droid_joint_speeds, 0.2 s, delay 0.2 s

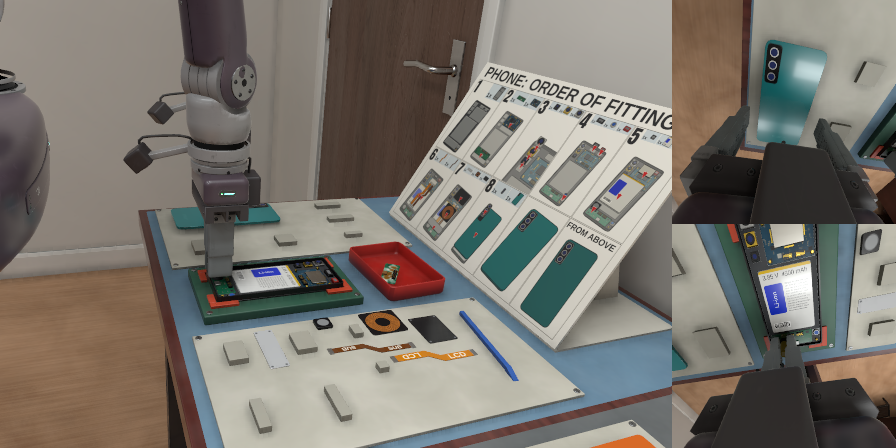R joints -35 44 0 126 0 10 35, 330 -2 34, 0 0 -100, -1 -100 0, 9. L joints 4 27 26 114 0 13 -4, 374 214 43, 0 0 -100, 1 -100 0, 94. Torso joints 695. Base. Camera 194 -640 362, 38 84 -38, 92 -38 8

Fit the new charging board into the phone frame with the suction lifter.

[0.30, -1.05, 1.79, -0.81, 2.75, 0.11, -3.01, 1.00, 0.00, -0.01, 0.00, 0.01, 0.00, 0.00, 0.01, 0.00, -0.001, 0.000, 0.000, 0.00]
